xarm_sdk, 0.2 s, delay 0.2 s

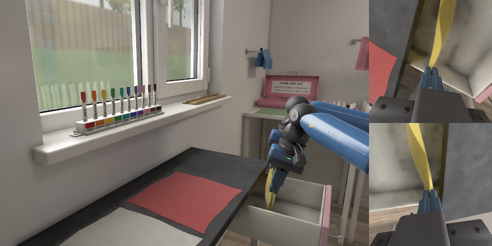R 412 -140 807, 25 5 -97, 95 19 26, 3. L 377 35 807, 25 5 -97, -95 -20 -26, 2. Base. Camera 260 771 1163, 48 -84 -23, -87 -50 0
right.set_servo_cartesian([412.1, -139.9, 806.8, 165.2, 0.2, 101.4])
right.set_gripper_position(24)
left.set_servo_cartesian([376.7, 34.8, 806.6, -165.0, 0.1, -78.3])
left.set_gripper_position(19)
base.move(0.0, 0.0, 0.0)

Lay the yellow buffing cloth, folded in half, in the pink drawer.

right.set_servo_cartesian([413.6, -141.3, 797.8, 166.2, 0.0, 97.2])
right.set_gripper_position(0)
left.set_servo_cartesian([391.9, 36.7, 798.7, -166.0, 0.1, -82.5])
left.set_gripper_position(0)
